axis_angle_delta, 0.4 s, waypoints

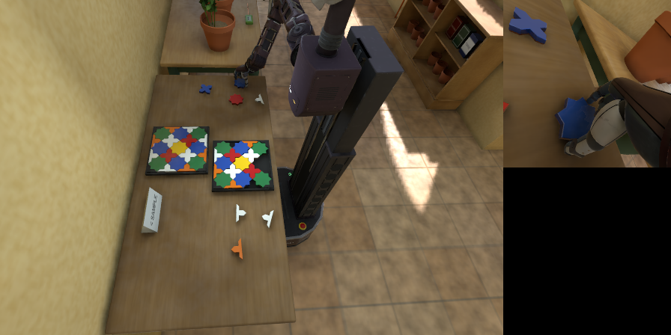R 248 -447 20, 0 1 -100, 61 -79 -1, 45, tips 12 0 105, 13 79 105, 5 37 63, -8 34 55, -18 33 50. Base. Camera 403 684 979, -12 -52 -85, -99 13 6

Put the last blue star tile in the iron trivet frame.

position: 0.0 0.0 -0.4; gripper: 2.3; thumb: 0.0 1.9 -0.1; index: 0.0 -1.9 -0.1; middle: 0.0 0.0 -0.3; ring: 0.0 0.0 -0.2; little: 0.0 0.0 -0.1
base: 0.0 0.0 0.0
